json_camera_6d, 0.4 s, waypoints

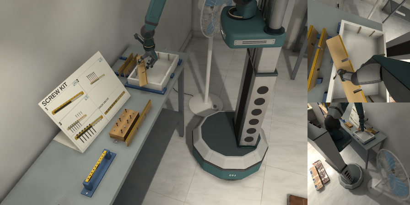R -49 -195 1518, -45 82 37, 73 10 67, 5, tips 66 27 114, 21 55 126, 5 40 64. Base. Camera 1837, -8 -71 -70
{"arm": {"position": [-0.049, -0.195, 1.518], "rotation": [-0.514, -0.569, 0.642, 0.733, 0.098, 0.674], "gripper": 0.005, "thumb": [0.066, 0.027, 0.114], "index": [0.021, 0.055, 0.126], "middle": [0.005, 0.040, 0.064]}, "base": [0.000, 0.000, 0.000]}

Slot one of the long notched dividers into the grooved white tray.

{"arm": {"position": [-0.058, -0.206, 1.507], "rotation": [-0.728, -0.434, 0.530, 0.594, -0.015, 0.804], "gripper": 0.005, "thumb": [0.066, 0.027, 0.114], "index": [0.021, 0.054, 0.125], "middle": [0.006, 0.041, 0.064]}, "base": [0.000, 0.000, 0.000]}
